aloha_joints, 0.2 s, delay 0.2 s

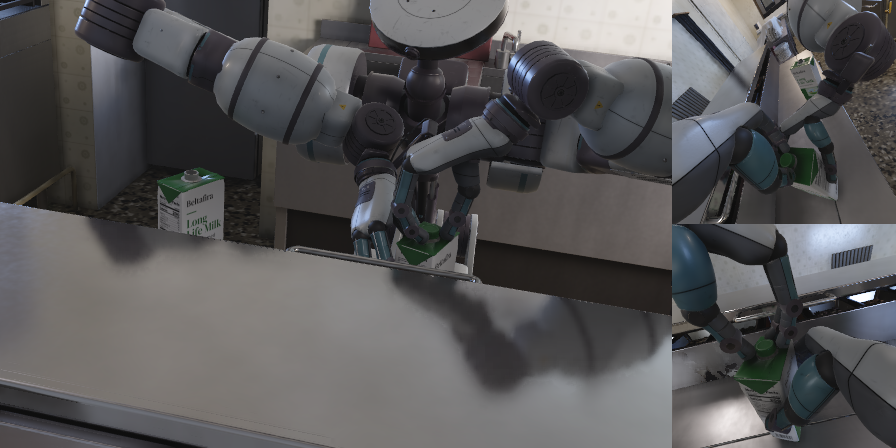R joints -22 143 69 138 48 -68 154, 626 57 118, 27 61 -74, 92 -39 1, 86, tips 21 3 154, 29 111 156, 5 108 155. L joints 141 50 -78 113 113 -70 -8, 633 70 212, 0 -1 -100, -28 96 -1, 23, tips 21 -34 153, 30 -82 154, 6 -72 154. Torso joints 274. Camera 1692 130 689, -89 -16 -42, -21 97 8
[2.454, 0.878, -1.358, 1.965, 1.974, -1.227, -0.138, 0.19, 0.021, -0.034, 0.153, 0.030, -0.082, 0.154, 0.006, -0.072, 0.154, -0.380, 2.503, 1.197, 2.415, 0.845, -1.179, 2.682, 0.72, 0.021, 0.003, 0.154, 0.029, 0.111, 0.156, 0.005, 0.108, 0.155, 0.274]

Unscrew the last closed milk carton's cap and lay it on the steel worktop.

[2.453, 0.878, -1.358, 1.964, 1.974, -1.227, -0.138, 0.25, 0.022, -0.033, 0.153, 0.030, -0.083, 0.154, 0.006, -0.083, 0.154, -0.380, 2.503, 1.197, 2.413, 0.847, -1.177, 2.681, 0.60, 0.022, 0.013, 0.155, 0.029, 0.110, 0.156, 0.006, 0.100, 0.154, 0.274]
